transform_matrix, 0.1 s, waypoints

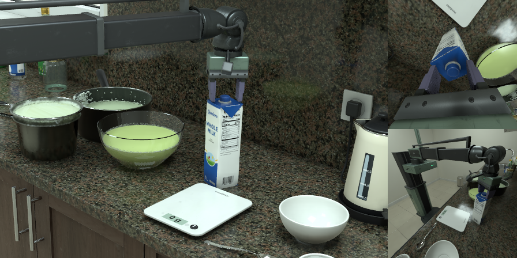R 880 -205 239, 0 0 -100, -76 65 0, 56. Camera -286 -1144 689, 70 63 -34, 67 -74 3
matrix: -0.649 -0.761 0.000 0.880 -0.761 0.649 0.003 -0.205 -0.003 0.002 -1.000 0.239; gripper: 0.056

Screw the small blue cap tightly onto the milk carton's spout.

matrix: -0.644 -0.765 -0.001 0.880 -0.765 0.644 0.001 -0.205 0.000 0.002 -1.000 0.245
